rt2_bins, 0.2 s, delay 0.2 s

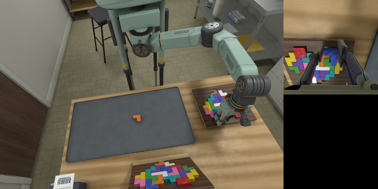R 714 284 58, 0 0 -100, -2 -100 0, 34. Base. Camera 942 -56 704, -56 0 -83, 14 98 -10

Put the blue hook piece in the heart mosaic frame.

0 126 130 125 128 128 129 200 128 128 128
